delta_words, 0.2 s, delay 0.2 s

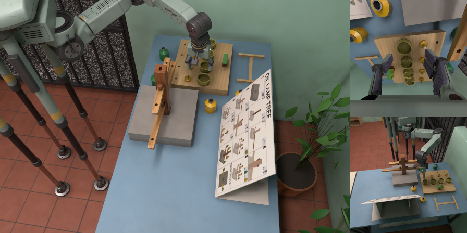R 75 872 881, 6 98 19, -96 0 29, 76. Base. Camera 1033, -3 82 58, 100 4 0

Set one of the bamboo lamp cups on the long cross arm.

R right 22 down 37 away 16 tipaway 1 cw 7 B500500500
